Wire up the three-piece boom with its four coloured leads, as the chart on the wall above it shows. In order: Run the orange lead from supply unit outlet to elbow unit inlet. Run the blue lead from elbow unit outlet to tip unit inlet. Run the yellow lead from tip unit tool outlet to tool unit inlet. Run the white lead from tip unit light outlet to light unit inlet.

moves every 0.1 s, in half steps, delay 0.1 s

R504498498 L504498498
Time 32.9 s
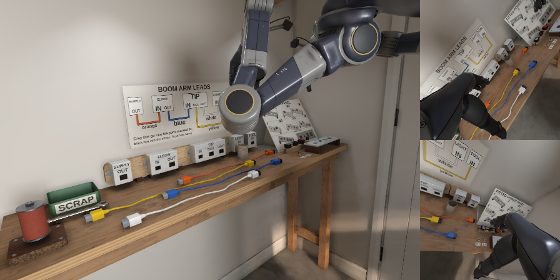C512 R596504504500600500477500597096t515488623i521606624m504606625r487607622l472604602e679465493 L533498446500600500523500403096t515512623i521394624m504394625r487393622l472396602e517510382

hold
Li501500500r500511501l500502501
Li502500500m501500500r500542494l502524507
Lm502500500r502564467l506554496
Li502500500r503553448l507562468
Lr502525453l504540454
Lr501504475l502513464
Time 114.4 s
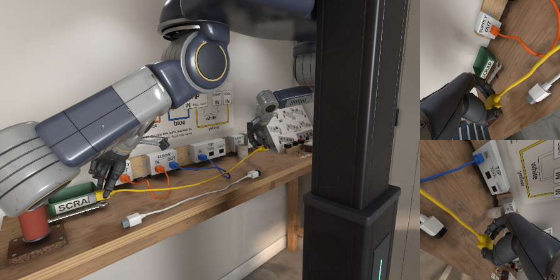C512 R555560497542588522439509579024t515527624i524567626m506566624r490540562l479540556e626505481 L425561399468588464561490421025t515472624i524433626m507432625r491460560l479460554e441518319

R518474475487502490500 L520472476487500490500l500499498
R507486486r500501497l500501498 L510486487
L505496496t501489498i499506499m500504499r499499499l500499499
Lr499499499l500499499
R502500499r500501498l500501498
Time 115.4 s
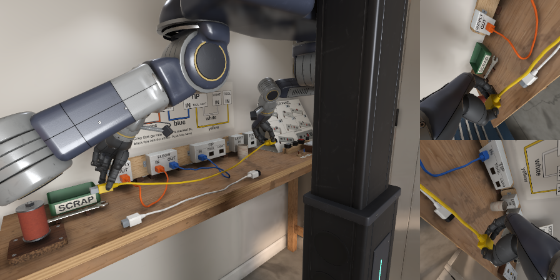C512 R559554491549586514441521578024t515527624i524567626m506566624r490542556l478541551e626501482 L430554393474586457560479422026t515473624i523433625m506432625r490458556l478458551e439515320

hold
hold
hold
hold
R499514509504498505500 L508498503503502501500
R496530521508494509500 L515498511506502504500
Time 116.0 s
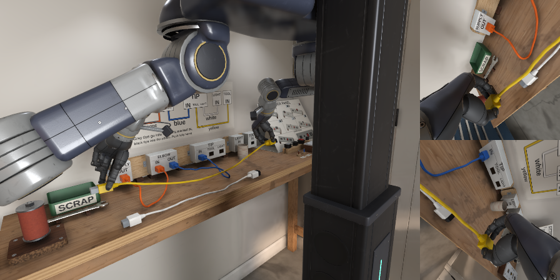C512 R559554491549586514441521578024t515527624i524567626m506566624r490542556l478541551e626501482 L430554393474586457560479422026t515473624i523433625m506432625r490458556l478458551e439515320

R494546533513492514500 L524498516511502506500
R493560544514492518500 L530498520515502509500
R492566547517490519500e529522462 L532500524515502511500
R493566546517490521500e524524459 L532500524513504510500
R493560540514492518500e519528464 L527500519510504509500
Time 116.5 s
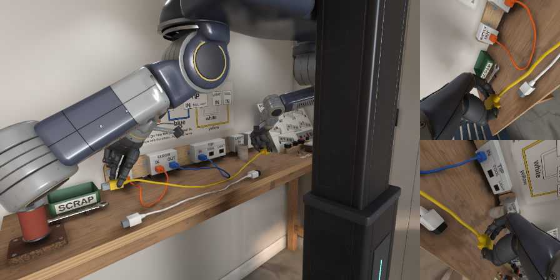C512 R556570504534590529433501575024t515527624i524567626m506565624r490542556l478541551e634507471 L437554400466588468559493419026t515473624i523433625m506432625r490458556l478458551e439519324

R495552530511492515500e509528470 L521500513509502507500
R496542517508496509500 L511500506
R500532504 L504500500
R501524497
R501516497t502512497i499491497m500497499r500501500
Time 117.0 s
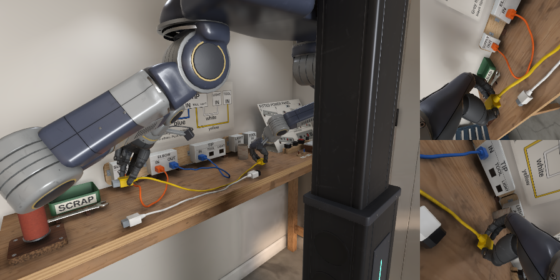C512 R555582510525590537431490572024t515527624i524567626m506565624r490542556l478541551e635513466 L440554403462588473558500418026t515473624i523433625m506432625r490458556l478458551e438521326

R499508498t501504499i500497499m500499500r500501500
Rt500499500i500501500m500501500r500499500
Rt500498500i500502500m500502500r500499500
Rt500497500i500503500m500504500
Rt500496500i500504500m500505500
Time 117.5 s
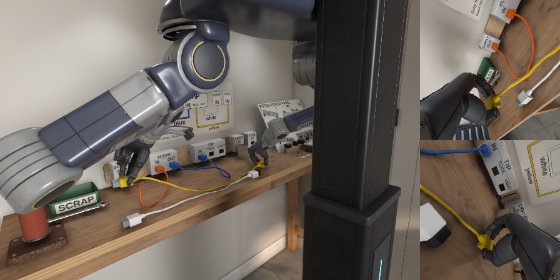C512 R555584510524590537431489572027t515525624i524568626m506567624r490542556l478541551e635515466 L440554403462588473558500418026t515473624i523433625m506432625r490458556l478458551e438521326

Rt500496500i500505500r500500503l500500503
Rm500503501r500499503l500499503
Rm500502501r500499507l501498506
Rl500499504
R502500499499500498500m500501500l500500503
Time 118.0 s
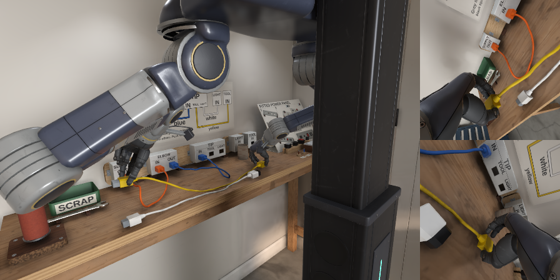C512 R555584510524590537431489572037t515521624i524574626m506572625r490541560l478540554e635514466 L440554403462588473558500418026t515473624i523433625m506432625r490458556l478458551e438521326

R502504499498498494500i500499500r500500502l500500502
R500506500495498489500r500500502
R497508499495498487500r500500502
R497508499495498487500r500500502l501500501
R499504498497498493500
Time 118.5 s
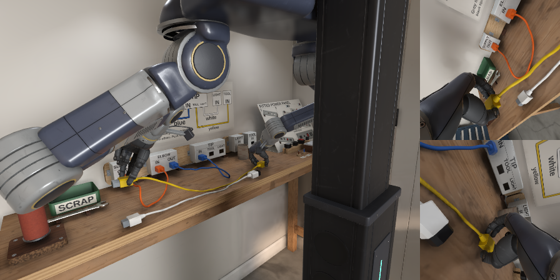C512 R554585510531589534429497571037t515521624i524572625m506573625r490541565l478540558e631513472 L440554403462588473558500418026t515473624i523433625m506432625r490458556l478458551e438521326

Ri500501500
hold
Rt500504500i501497500m500496500l500499501
Ri501496500m500495500
Rt500504500
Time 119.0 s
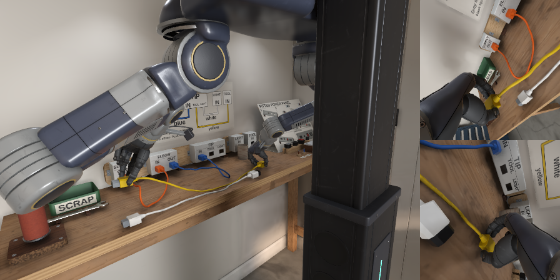C512 R554585510532588534429499570033t515523624i523572625m506570625r490540566l479539560e631513472 L440554402462588473558500418026t515473624i523433625m506432625r490458556l478458551e438521326

Rt500504500i500495500m500495500
Rm500495500
Rt500499500i500495500m500499500
Ri500494500m500501500
hold
Ri501493500
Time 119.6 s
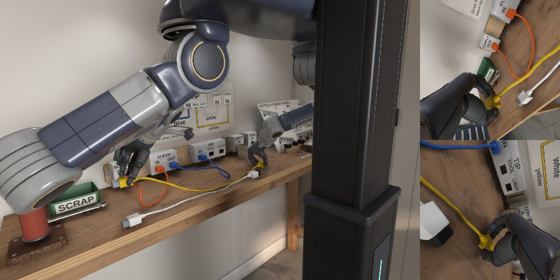C512 R554585510532588534429499570030t515524624i523568626m506568626r490540566l479539560e631513472 L440555402462588473558500418026t515473624i523433625m506432625r490458556l478458551e438521326

Ri501493499
Ri501492499
Rt501502500i500496499m500499500
Rt501509498i499495498m500496498r500500499l500501499 Lm500505498r500499500
Rt502516496i499492497m500493497r500500497l501500497
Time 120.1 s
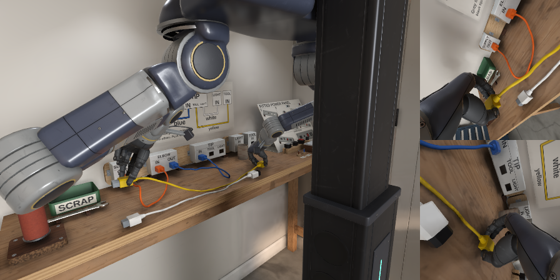C512 R554585510532588534429499570029t515523624i524565626m506568626r490540566l479539560e631513472 L440555402462588473558500418026t515473624i523433625m506432625r490458556l478458551e438521326

Rt502518495i499489497m500492497
Rr500500497l501501497
Rt501516496r500500497l501501497
Rm499493498
Rr500500497l500500498
hold
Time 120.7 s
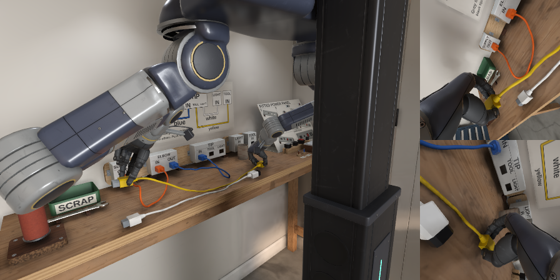C512 R554585510532588534429499570025t515526624i524565626m506566625r490540561l479540555e631513472 L440555402462588473558500418026t515473624i523433625m506432625r490457556l478458551e438521326

Rr500501497l500500498e504518483
Re508540462
Re508550451
Rr500501498l500501498e504552448
R506500498e501538461 L504496500
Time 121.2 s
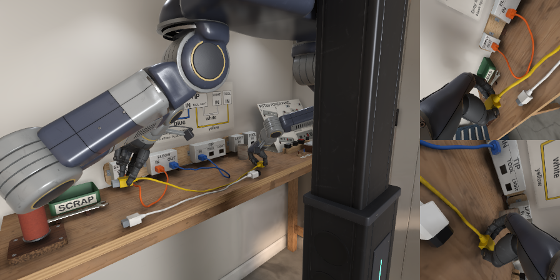C512 R554585510532588534429499570025t515526624i524565626m506566625r490541558l479540553e633520465 L440554402462588473558500418026t515473624i523433625m506432625r490457556l478458551e438521326

R504490498 L506492504500502500500
R502472499r499501499l500501499 L509488507500506500500
R501450497t502511498i499492498m500495499 L515482511500508500500
R500434496 L519476514501510502500
R499422498 L522472517501512502500
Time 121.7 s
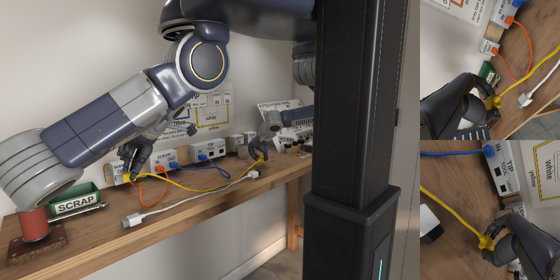C512 R555577510533588533429500570025t514525624i524565626m506566625r490542556l478542551e634523461 L443551405461588475554500416026t515473624i523433625m506432625r490457556l478458551e437522329

R497420499499496498500m500496498 L526470521500514500500e479502548
R493428499499492498500 L527474528500516500500e478502555
R485438500500484500500 L530480535500518500500e480504561
R478448500500476500500 L534486540500520500500e483504563
R472456501500472500500 L537490545500524500500e487502562
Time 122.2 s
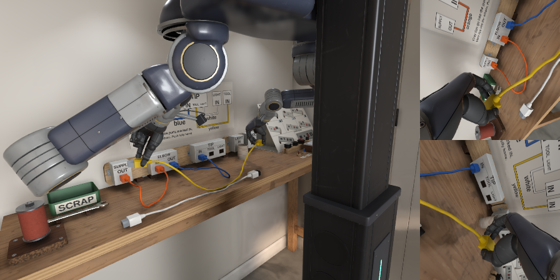C512 R551556510529588537421501561025t515525624i524565626m507566625r490542556l478542551e635511468 L451544415456588482538500408026t515473624i523433625m506432625r490457556l478458551e431523347

R468462501501468502500 L536492550500526500500e487500562
R465464500501464502500 L537494552502526499500e491498560
R466466501500464500500t501513497 L538494549502526499500
R466468501498466501500t501515496m500495498 L538494549500526500500
R465470500499466503500t502517496i498491497 L537496552500526500500
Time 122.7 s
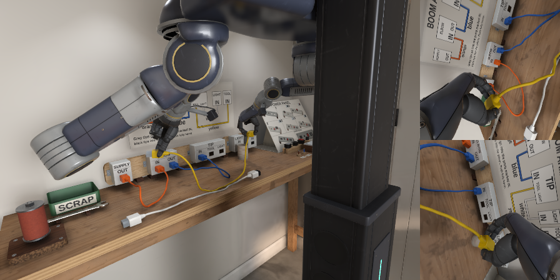C512 R542548511517588543406501535025t515525624i524565626m507566625r490542556l478542551e636501472 L460543428454588492516500401026t515473624i523433625m506432625r490457556l478458551e429523361

R465476500501464502500i498490497m499494498 L537496552502526499500
R466484501501464502500e494456516 L538496549502526499500t501488497
R466496501499464503500e490462517 L536498550502526499500t501486496i499507498m500506498
R466506501498464501500 L536502550502528499500t502484496i499508498m500507498e503486533
R466512501500464500500 L536502550500528500500
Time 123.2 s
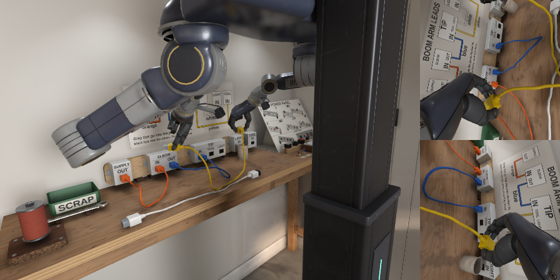C512 R531544512500589546400499501025t514525624i524565626m506566625r490542556l478542551e634489477 L470542444453588504491500400025t514473624i523433625m506432625r490457556l478458551e429522375

R466514501501464502500 L536502550502526499500
R466516501499466503500 L536504550502526499500m499507497
R467514503501466502500 L536502550502526499500
R466516501500464500500 L536502550502526499500
R466514501500464500500 L536502550500528500500
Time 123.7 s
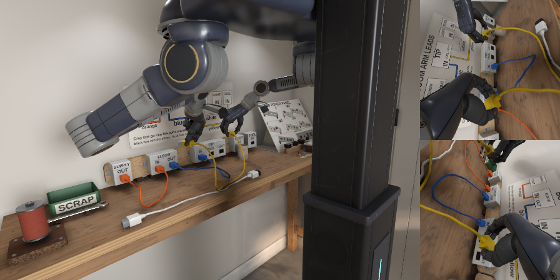C512 R521548513484589543405499468025t514525624i524565626m506566625r490542556l478542551e627490483 L480543459456588516466500406025t514473624i523433625m506432624r490457556l478458551e430519385

R468514501501466502500 L533502547502526499500e506486530
R470512500501470502500 L528502540502520499500
R478508499500476500500e470520517 L521502530502516499500
R485504500500484500500t502512497i499493498m500497499 L517500519502512499500
R490502498500492500500 L508500509502506499500
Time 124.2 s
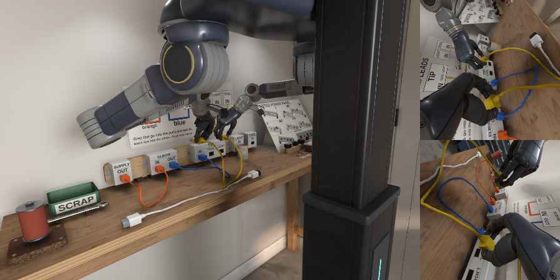C512 R512552514472589536419498442025t514525624i524565626m506566625r490542556l478542551e618500488 L489544472460588525447500415025t514473624i523433625m506432624r490457556l478458551e433516394

Lt503486496i500507498m500506498
Rm500496499 L501498497t502489498i500506499m500504499
hold
hold
Lt502488497
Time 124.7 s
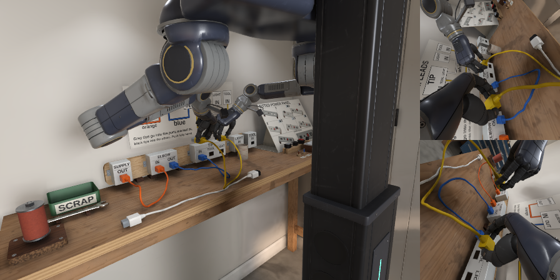C512 R511552514472589536419498441025t515525624i524565626m506566625r490542556l478542551e618500488 L489544472461588526446501416026t515473625i524433625m506432625r490457556l478458551e433516394

hold
L498500494
hold
hold
hold
R496514502
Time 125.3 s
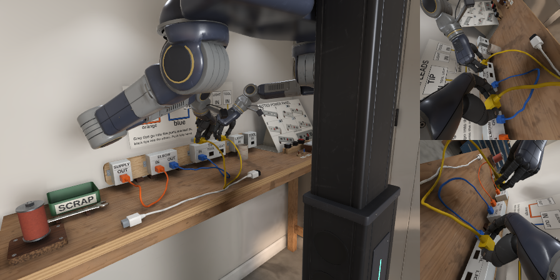C512 R511552514472589536419498441025t515525624i524565626m506566625r490542556l478542551e618500488 L489544472461588526446501416026t515473625i524433626m506432625r490457556l478458551e433516393

R492530506
R488548512499500498500
R485564515499502498500e473530507
R485568515e470532506
R485562515499502498500t502514497i499492498
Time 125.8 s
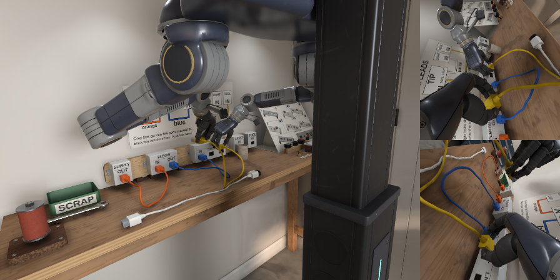C512 R508565518473589535419498442025t515525624i524565626m506566625r490542556l478542551e614506489 L489544472461588526446501416026t515473624i524433626m506432625r490457556l478458551e433516393

R487546514t502515496i499491497m500494498
R487528514t502517495i498490497
R489512511t502514496i499491497m500495498
R494504507t502512497i499493498m500496498
Rm500496499
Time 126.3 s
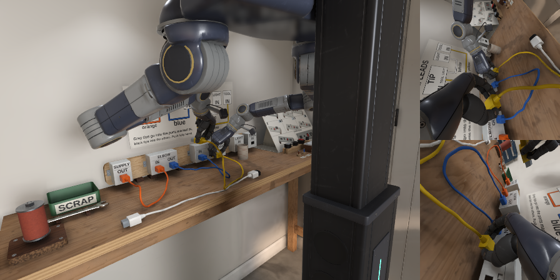C512 R505575522474590535418498442025t514525624i524565625m507566625r490542556l478542551e607513490 L489544472461588526446501416026t515473624i524433626m506432625r490457556l478458551e433516393

hold
hold
R499498498
R498500501504502505500
R496500502506502508500
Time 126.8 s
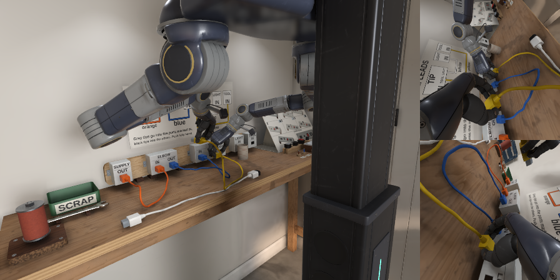C512 R504575522473590535418498443025t514525624i524565625m507566625r490542556l478542551e606513490 L489544472461588526446501416026t515473624i524433626m506432625r490457556l478458551e433516393

R496498502
R496498502
R497498503
R495498504501500502500
R493498505
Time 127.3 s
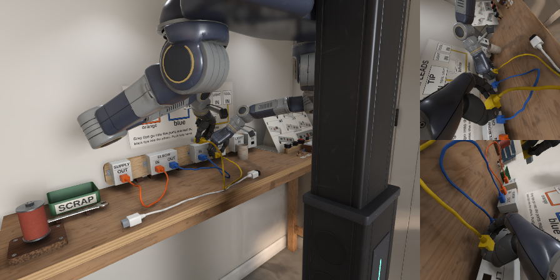C512 R503575524470588537418496443025t514525624i524565625m507566625r490542556l478542551e606516489 L489544472461588526446501416026t515473624i524433626m506432625r490457556l478458551e433516393

R493498505500498500500
R497498503
Rt502514497i498492498m499495498
Rt501516496i498491498m499494498
Rt502517496i498490498
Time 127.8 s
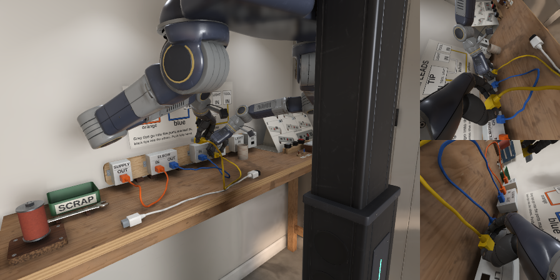C512 R503575525470588537419496442025t516525624i524565626m506566625r490542556l478542551e605516490 L489544472461588526446501416026t515473624i524433626m506432625r490457556l478458551e433516393

hold
Rt502522493i498487496m499491496l500500501
R501498502t503535486i497479492m499484493r500500501
R500498504503500501500t504541481i497476490m499481491
R499496507503498501500t504542480i497475490m499480491r500501500
R496496510503496501500e488496507
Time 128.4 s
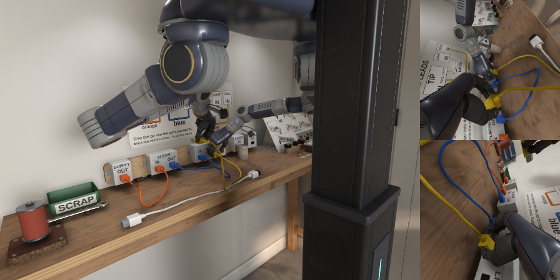C512 R502575525469588537419496441023t516527624i524565626m506565625r490542557l478542552e605516490 L489544472461588526446501416026t515473624i524433626m506432625r490457556l478458551e433516393

R494498516503494501500l501500499 Lt503489497i498507498
R493498520503494501500r500500499
R494496522503494501500
R491498525503494501500
R491498530503494503500
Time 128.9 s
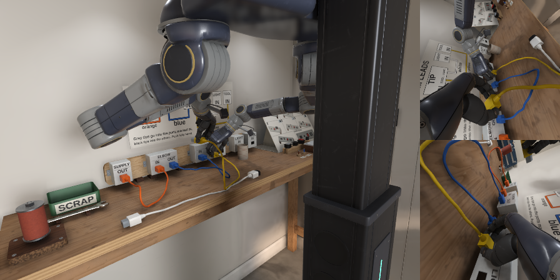C512 R501574527466587535424496435023t519528624i525566626m505565624r490543556l478542551e601516491 L489544471461588526446501416026t515473624i523433625m506432625r490457556l478458551e433516393

R493500529505494502500
R494500526504500500500
R494500526504506500500
R496500528505502502500t500539481
R496500528505498502500 L499502503
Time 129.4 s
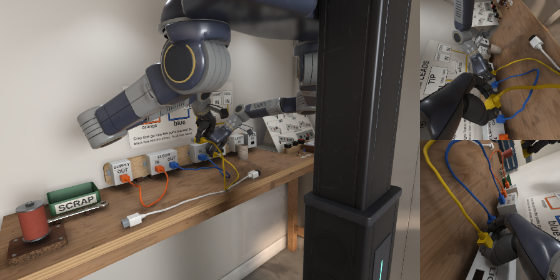C512 R501574528464587534427496432022t522529623i526568627m505565624r490543556l478542551e599517491 L489544471461588526446501416026t515473624i523433625m506432625r490457556l478458551e433516393

R493500525503504501500
R493500520503512501500
R495500513503514501500 Lt501488497
R496502506502512499500
R498502501500512500500e509492501
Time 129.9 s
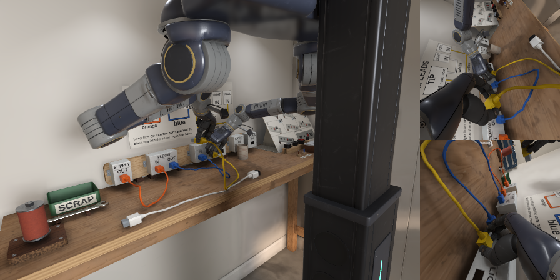C512 R501574528466587535424496435022t521529623i526567626m505565624r490543556l478542551e600517491 L489544472461588526446501416026t515473624i523433625m506432625r490457556l478458551e433516393

R500502496500514500500
hold
R499502498
hold
hold
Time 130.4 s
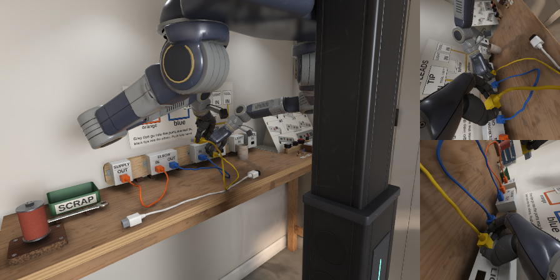C512 R501574528468587537420496440022t519528624i525566626m505565624r490543556l478542551e603516491 L489544472461588526446501416026t515473624i523433625m506432625r490457556l478458551e433516393

R498502496499508498500t503540480i495475490
R497502493497512499500
R498502494499506498500
R497502499t503532488i496481494m501485494
R497502499499500498500t501512497i499494498m500495498
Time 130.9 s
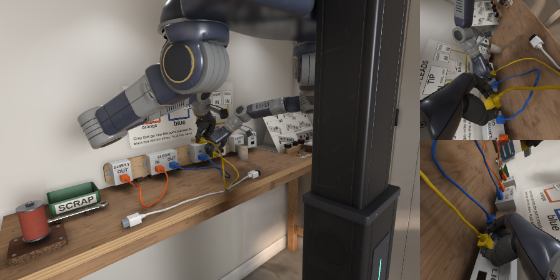C512 R501575528470587538418496443023t518527624i525565626m505565624r490543556l478542551e603515491 L489544472461588526446501416026t515473624i523433625m506432625r490457556l478458551e433516393

Rt500499500i500501500m500501500
Rt500498500i500502500m499503501
Rt500498500i500504500m500504501
Rt500497500i500505500m500505501
Rt499495500i500507499m501508500r500498504l500499504
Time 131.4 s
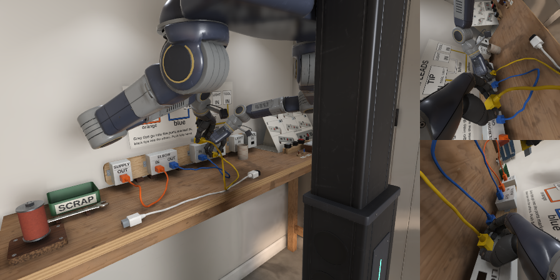C512 R500575528470588538418496443030t518524624i525568626m504568625r490543556l478542551e603515491 L489544472461588526446501416026t515473624i523433625m506432625r490457556l478458551e433516393

Rt498496500i499504499m501509500r500499503l500499503
Rt498498500m502508500r500498507l501498506
Rt498500500i499500500m501501500r500500504l500499503
Rm501497500r500500504
Rt499501500m500496500r500500502l500500502
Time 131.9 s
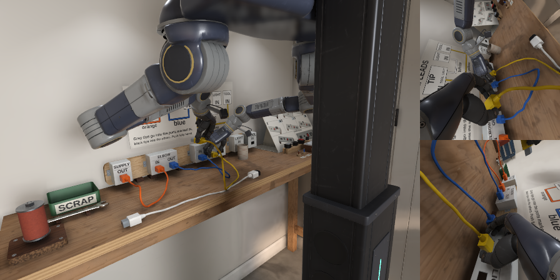C512 R500575528470588538418496443040t516520624i524573625m506576625r490541563l478540556e603515491 L489544472461588526446501416026t515473624i523433625m506432625r490457556l478458551e433516393

Rr500500502
Rr500500502
Rr500500502l501500502
Rr500499501
R502492495r500499501
R505482491
R509468485
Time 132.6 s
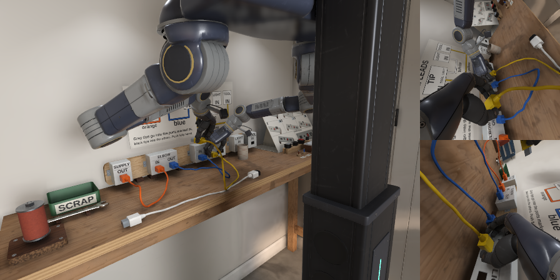C512 R501574527470588538418496443038t515520624i524573625m506573625r490540566l479539559e603515491 L489544472461588526446501416026t515473624i523433625m506432625r490457556l478458551e433516393

R515456479e524472501
R524444470500502500500e536462498 L502498499500502500500
R536436467500504500500e546460491 L504496500
R550440468500508500500e556458483 L511492506500502500500
R563446475500516500500 L521490513500504500500
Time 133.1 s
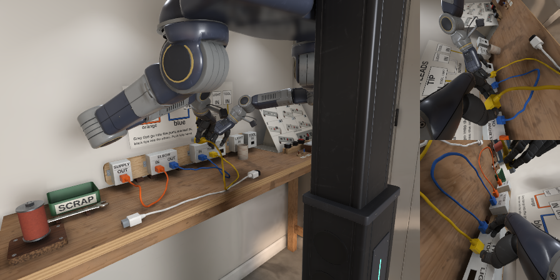C512 R506562522471588538417497445038t515521624i524573625m506573625r490540566l479539559e612507490 L489544473461588526445501416026t515473624i523433625m506432625r490457556l478458551e433516394

R575454488499524498500 L529486522500506500500
R585462497499528498500 L536482528500506500500
R590466501499532498500e565454449 L539482531500506500500t501488497i500507498
R590468503499534498500 L540482533502508499500t501486496i500508498m500505499
R590466503499534498500 L540480533502508499500t502484496
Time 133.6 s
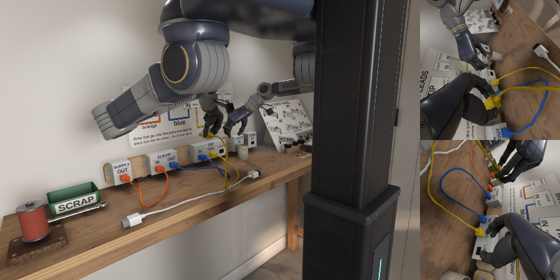C512 R528550519482588544406497466038t515521624i524573625m506573625r490540566l479539559e632495478 L498541480462589527441500419026t515473624i523433625m506432625r490457556l478458551e438513404

R590466503501534497500 L539480531500508500500i499509498m500507498e526478541
R590468503501534497500 L539480531503508501500e525474539
R588468504499534498500 L539480531502508499500
R580470503498530496500e527464441 L535482526500508500500
R568476502499524498500e519468448 L529486522500506500500t503485496i499508498m499506498
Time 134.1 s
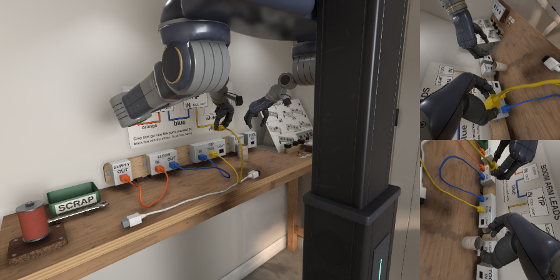C512 R555541521498588547400499498038t515521624i524573625m506573625r490540566l479539559e646485458 L509535490464588531435500424025t514473624i524433625m506432625r490457556l478458551e445507415

R548482501501518497500e511480465 L520488516502504499500t503484495i499509497m499507497
R529488501501512497500e507486480 L512492508502504499500t502489497i499506498m500504498
R513494499 L505496502
Lm500504499
R500498496500500500500
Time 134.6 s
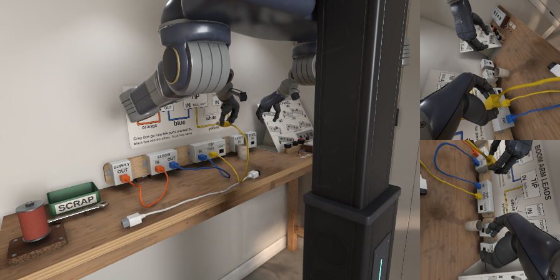C512 R567537522507588547401500513038t515521624i524573625m506573625r490540566l479539559e649479449 L515533494466588532432500427026t515473624i524433625m506432624r490457556l478458551e449505420

hold
R498498496
B500499500
B500495500
B500486500
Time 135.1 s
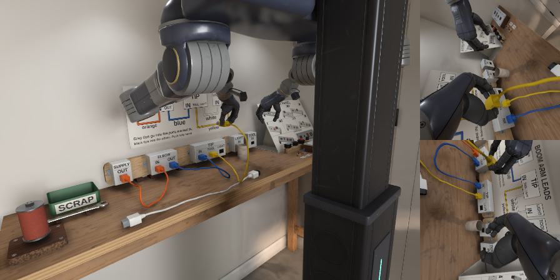C512 R567537522507588547401500514038t515521624i524573625m506573625r490540566l479539559e649479449 L515533494466588532432500427026t515473624i524433625m506431625r490457556l478458551e449505420

B500476500
B500468501
B499460501
B499454501
B500449501
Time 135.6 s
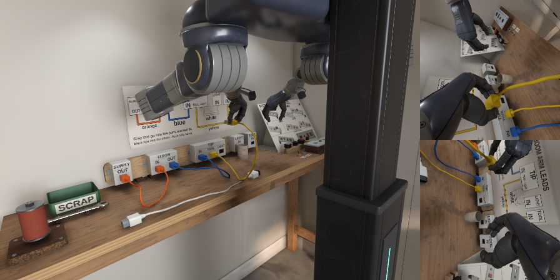C512 R580537532507588547401501513038t515521624i524573625m506573625r490540566l479539559e665479461 L528533504466588532432500427026t515473624i524433625m506431625r490457556l478458551e465505431

B500446500
B499444500
B499444501
B500446501
B500450501
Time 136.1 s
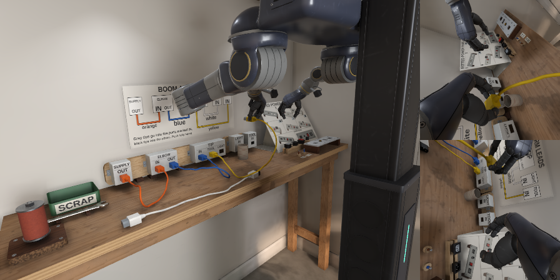C512 R605537551506588547401500513038t515521624i524573625m506573625r490540566l479539559e689479480 L553533523466588532432500427026t515473624i524433625m506431625r490457556l478458551e490505450

B500455501
B500462501
B500470500
Lt503489498 B500478500
B500487500
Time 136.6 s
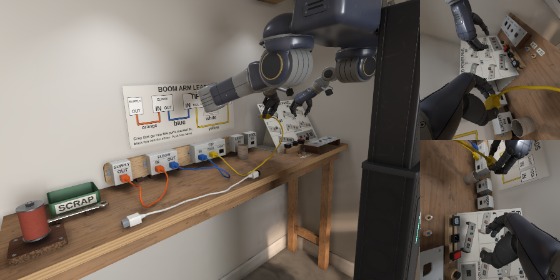C512 R621537564506588547401500513038t515521624i524573625m506573625r490540566l479539559e703479491 L568533536465588532432500426026t515473624i524433625m506431625r490457556l478458551e503505460

hold
hold
hold
hold
hold
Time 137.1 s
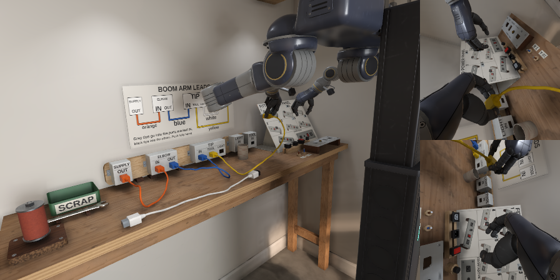C512 R622536565506588547401501513038t515521624i524573625m506573625r490540566l479539559e706479493 L570533537466588532432501426026t516473625i524433625m506432625r490457556l478458551e506505462

L503506507500502500500
L500514515499504498500
L498524527498506496500
R496496495 L499534539498508496500t501487497
L502544551497510497500
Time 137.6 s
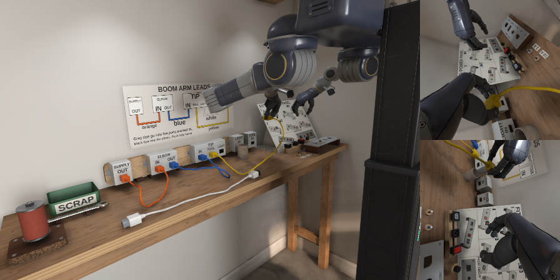C512 R623537565506588547401500513038t515521624i524573625m506573625r490540566l479539559e706479493 L571536541467589532430500428026t516473625i524433625m506432625r490457556l478458551e507507462

L503548559496512495500t501486496i499508498m500505498
L504546555498510494500t502484496i499509498m500506498
L502538547500508496500t502483495m500507498
L501526532501508497500
L499516518
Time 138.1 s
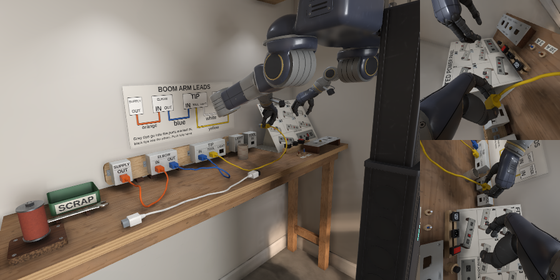C512 R623537565506588547401500513038t515521624i524573625m506573625r490540566l479539559e706479493 L572549557473591532424501435025t515472624i524433625m507432625r490457556l478458551e514510466

hold
L499500498t501490497i499507498m499505498
hold
hold
L499498498499500498500t502488497m500504499
